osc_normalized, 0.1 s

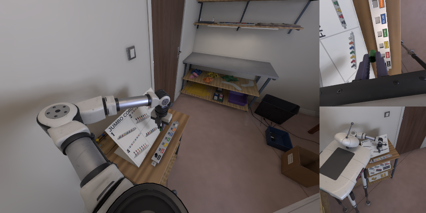R 644 -131 144, -1 1 -100, -66 -75 0, 15. Base. Camera 251 -21 677, 72 -19 -66, -25 -97 0

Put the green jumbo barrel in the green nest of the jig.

[-0.006, -0.060, -0.116, 0.000, 0.000, 0.000, 0.99, 0.000, 0.000, 0.000]
